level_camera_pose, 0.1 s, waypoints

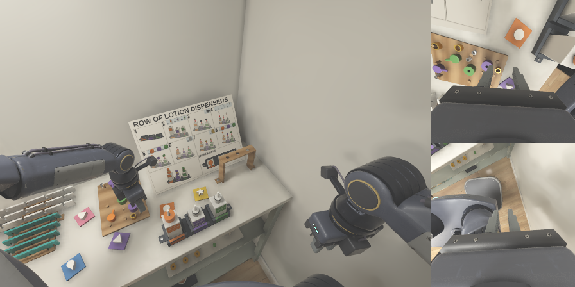R 231 458 159, 0 100 0, 99 0 17, 20. L -257 607 345, 0 100 0, 63 0 -78, 43. Base. Camera 697, 0 69 72, 100 0 0
R558614290500600500599500517020 L436652336500600500563500422043 B500500500

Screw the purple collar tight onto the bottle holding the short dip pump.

L428659341500600500595500469043
